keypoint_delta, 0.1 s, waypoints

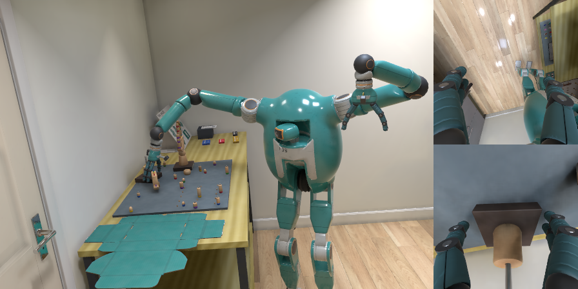R -418 667 2015, -25 96 11, -35 2 -94, 126, tips 0 -73 145, 12 72 146, -12 73 147. L 524 383 1470, 0 100 0, -90 0 43, 126, tips 0 75 145, 12 -74 147, -12 -74 147. Base. Camera 1560, -3 26 97, 99 11 0

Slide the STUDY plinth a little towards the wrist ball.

R500506500498500495502500504t500499500i500500500m500500500 L500500500500500499501499499 B500500500
